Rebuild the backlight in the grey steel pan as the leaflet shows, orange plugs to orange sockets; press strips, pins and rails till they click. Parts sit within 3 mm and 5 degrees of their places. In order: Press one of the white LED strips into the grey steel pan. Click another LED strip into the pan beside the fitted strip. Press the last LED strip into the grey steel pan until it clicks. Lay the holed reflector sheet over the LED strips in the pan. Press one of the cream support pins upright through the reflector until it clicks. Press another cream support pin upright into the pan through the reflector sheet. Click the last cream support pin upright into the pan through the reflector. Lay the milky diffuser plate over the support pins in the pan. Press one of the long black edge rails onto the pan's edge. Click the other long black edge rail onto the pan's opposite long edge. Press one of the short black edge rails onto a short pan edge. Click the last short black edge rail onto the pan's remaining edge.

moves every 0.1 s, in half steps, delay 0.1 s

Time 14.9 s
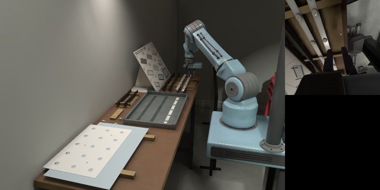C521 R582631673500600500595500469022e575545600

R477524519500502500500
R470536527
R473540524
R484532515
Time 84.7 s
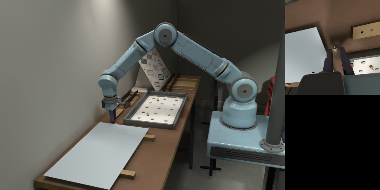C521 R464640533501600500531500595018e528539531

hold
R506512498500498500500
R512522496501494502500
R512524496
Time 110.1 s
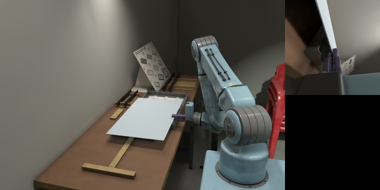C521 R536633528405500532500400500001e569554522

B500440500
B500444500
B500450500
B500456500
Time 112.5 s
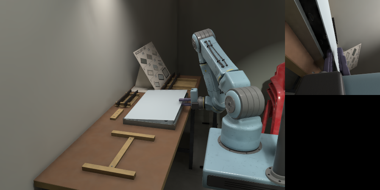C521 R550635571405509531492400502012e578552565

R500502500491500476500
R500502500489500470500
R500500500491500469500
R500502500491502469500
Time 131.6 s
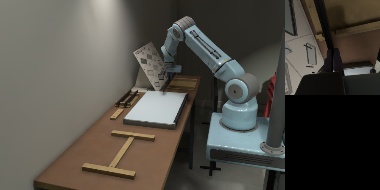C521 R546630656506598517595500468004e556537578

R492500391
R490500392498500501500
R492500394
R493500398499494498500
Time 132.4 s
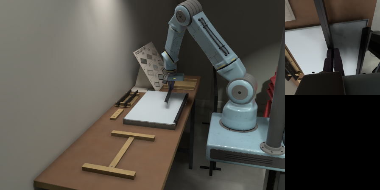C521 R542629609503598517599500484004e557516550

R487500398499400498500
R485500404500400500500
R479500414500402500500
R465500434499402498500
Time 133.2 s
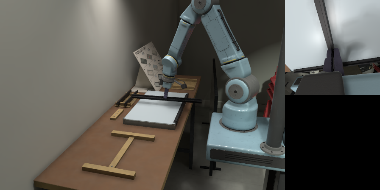C521 R529629577484599504523500597004e574509552

R406502530500402500500
R405502532499402498500
R404504534499402498500
R409504530498408501500
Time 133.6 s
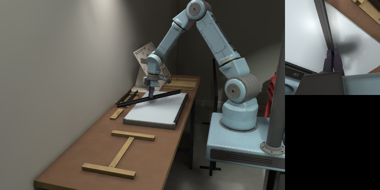C521 R509629582486599491450500586004e569519568

R417502528498414501500
R436508523500432500500
R460520514500458500500
R481518505500480500500
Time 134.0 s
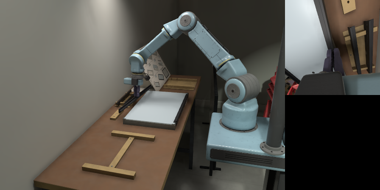C521 R491630588494599484408501540004e561534579

hold
R500502500
hold
hold
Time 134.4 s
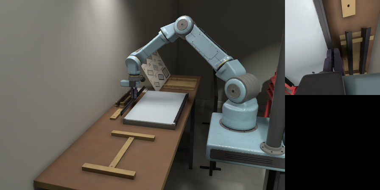C521 R489633589495599484405500532004e558538581

hold
R511504494498500501500
R518510491497500503500
R517514492
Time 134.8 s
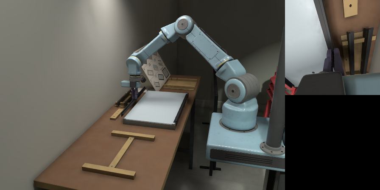C521 R490634588494598483405500532004e559537581

R509518495
R503518497
R503514500
R500510500
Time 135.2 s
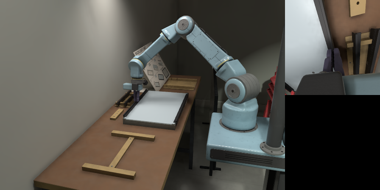C521 R492637587494598482405500532004e560538582

R500512500
R500518500
R500524500
hold
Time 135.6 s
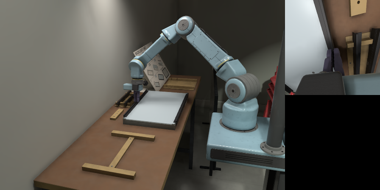C521 R492638587493598482405499532004e560538583

hold
R500512500
R500502500502500499510
R502500499502500499508
R502496499
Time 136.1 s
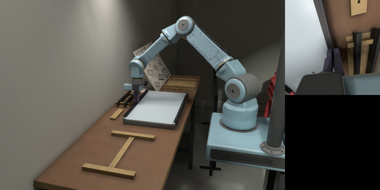C521 R492638587493598482405499532005e560538582

R498482501500504500500
R495470504500512500500
R494476505503538500500
R494488505504566499500
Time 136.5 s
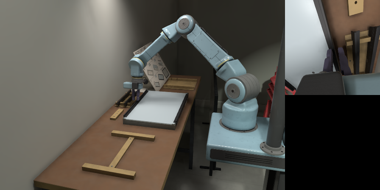C521 R492634588493598483407500536014e560536581

R491494505505586496500
R491496508505594496500
R489496509505598496500
R492496509502600496500
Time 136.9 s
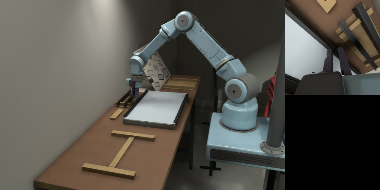C521 R490633589488599492443500582014e557531573

R491498508501600494500
R489498509501600494500
R489498509501600494500
R491498508499598496500
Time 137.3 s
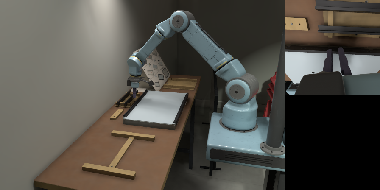C521 R488632591490599501516500599014e550529562

R491498505496600495500
R492498506496600495500
R491500508495600497500
R491500505496598498500
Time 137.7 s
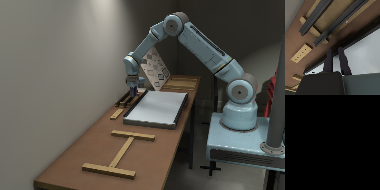C521 R486632592496600504580500561014e542531553

R491498505496594498500
R490498503494588499500
R493500503496572501500
R495500504497552503500
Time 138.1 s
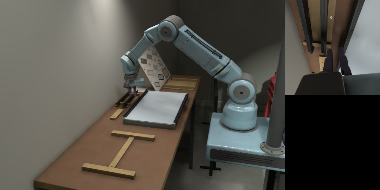C521 R484631593500600501600500493014e536535548

R497500503498526501500
hold
hold
hold
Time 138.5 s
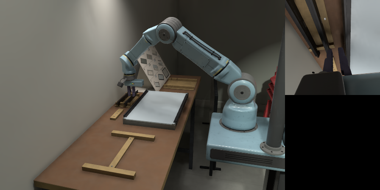C521 R483632594500600500595500469014e534536547

R500508528500500500500
R500514557
R499520572
R498520571500502500500
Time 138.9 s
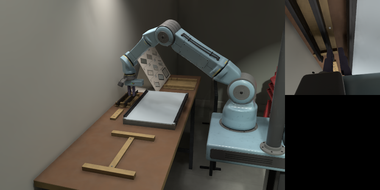C521 R483634602500600500595500469014e533539551

R499526550
R501528527
R502522509
R504516502
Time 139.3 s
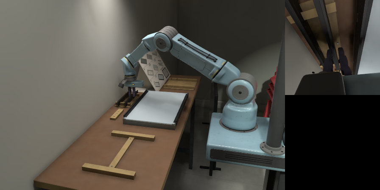C521 R483639611500600500595500468014e532547559

hold
hold
hold
R502502499500500500486
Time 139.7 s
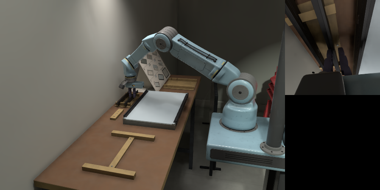C521 R484640611500600500595500468014e532548559

hold
hold
hold
hold
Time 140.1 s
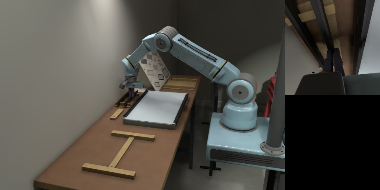C521 R484640611499600500595500468004e532547559

hold
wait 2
R500476500
R506452501500496500500
R527448504500480500500
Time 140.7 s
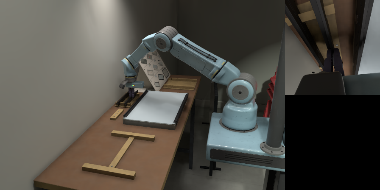C521 R484639611500600500595500468004e532547559

R552466510499462498500
R581482517499440498500
R603494523500424500500
R611498526500418500500
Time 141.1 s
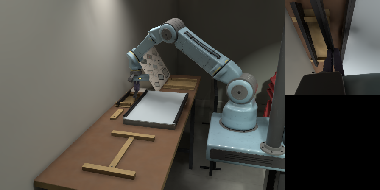C521 R498630614500600500600500504004e545534563

R609500530500416497500
R607500537500416497500
R603500543499416498500
R603500548499416498500
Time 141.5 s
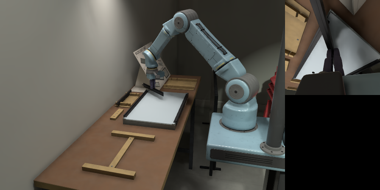C521 R519630620500600500583500556004e558528570

R596502549499420498500
R573510536500440500500
R544518523500462500500
R519516511500482500500
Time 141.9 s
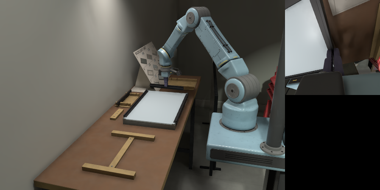C521 R539631630500600500540500592004e573526579

hold
R500500500500500500500
hold
R499502498
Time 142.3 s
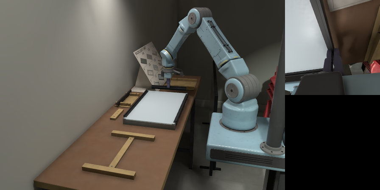C521 R541633631500600500532500595004e575527581

R494506492
R487512484498500501500
R490518485
R495520491
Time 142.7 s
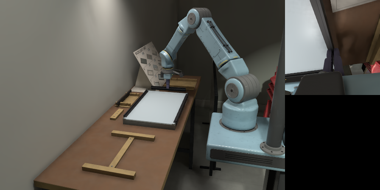C521 R540634630500600500532501595004e574527581

R498518494
R499514498
R500510500
R500512500500500500500
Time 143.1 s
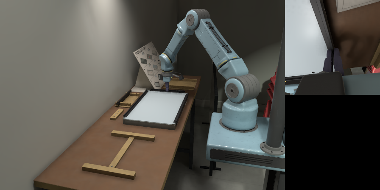C521 R539638628499600499532501595004e573529582

R500518500
R500522500
R500522500
hold
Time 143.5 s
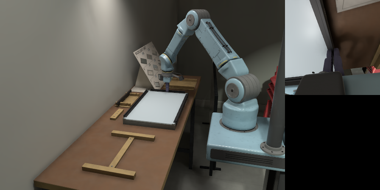C521 R539639628499600500532500595004e573529582

hold
R500512500
R500502500499500498510
R500500500499500498508
R499496498
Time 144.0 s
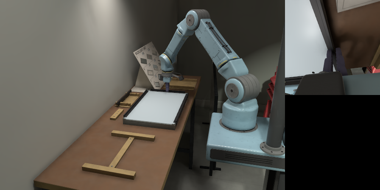C521 R539639628500600499532501595014e573529582

R495482497500502500500
R485468491500508500500
R459474481500526500500
R432488470500544500500
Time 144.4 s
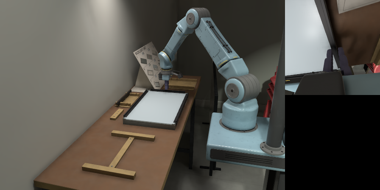C521 R537634627500600499537501593014e572527580

R417496464500556500500
R412496461500562503500
R408498459500562503500
R408498456500562500500
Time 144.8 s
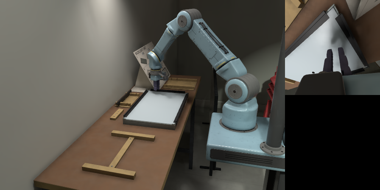C521 R518633619498600499572502569014e561528572

R409498457500562500500
R408498459500562503500
R409498460500560503500
R409496460501560502500
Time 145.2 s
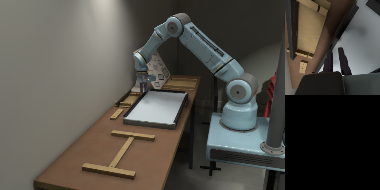C521 R498632609498600499596502529014e546532563

R408498459501562502500
R412498461500560503500
R424498466500552503500
R443498474501540502500
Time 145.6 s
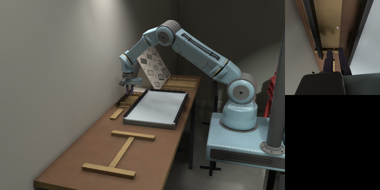C521 R479632600497600501599503483014e534540552

R467500485500522500500
hold
hold
hold
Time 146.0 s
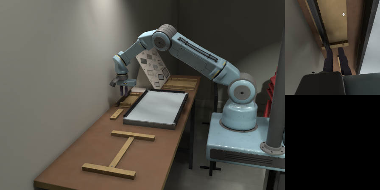C521 R473632597497600501595503469014e529544548

R500506528501500504500
R501514558502500509500
R500520574503500510500
R500522570503500510500
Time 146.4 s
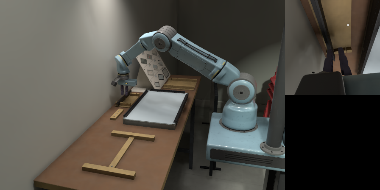C521 R473634606493600502595507469014e530546553

R499524550503502507500
R501528527501502504500
R503522507
R506516501
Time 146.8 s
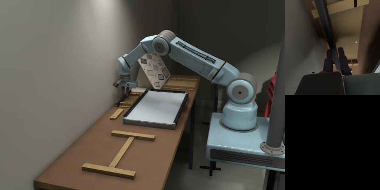C521 R473639615489599504594512469014e530552561

R503506497
hold
hold
R502504499500500500486
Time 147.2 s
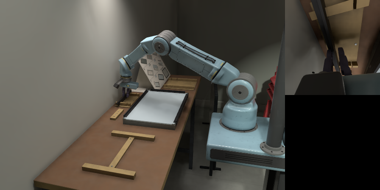C521 R473640615488599504594512469014e530552561

hold
hold
hold
hold
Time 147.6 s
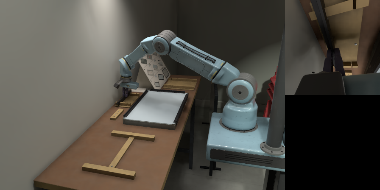C521 R474640615488599504594513468005e530552561

R499504498
hold
hold
R499478498
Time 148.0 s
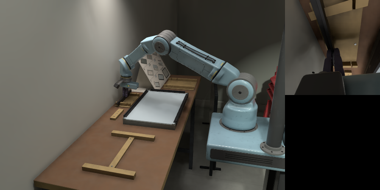C521 R474640615488599504594512468004e530552561

R501454494500502500500
R507448474500512500500
R517462448499526498500
R527480422499538496500
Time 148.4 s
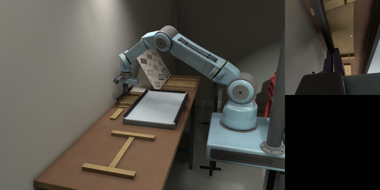C521 R475632611489599504592512462004e532547558

R534492406499548496500
R537498399497552497500
R537500396496552498500
R537500396496550498500
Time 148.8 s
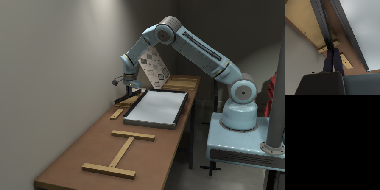C521 R483630587493600506570509429004e533533535

R536500394497552497500e510466417
R535500397497552497500e513472420
R535500397496552498500e516476418
R535500397494550499500e519482418
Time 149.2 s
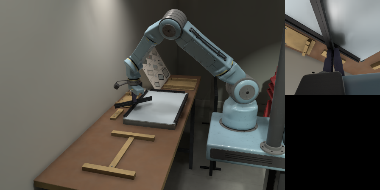C521 R490630567497600506541506409004e535527521

R534500396494550499500e522482418
R534500396496552498500
R534500396496552498500
R534500396496550501500
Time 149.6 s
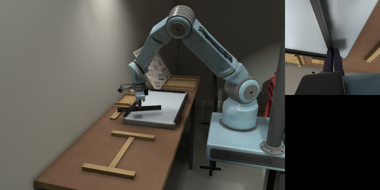C521 R498630544500600503503503400004e540523503

R533502401496548501500
R525512423496538501500
R515520452497526500500
R508516478
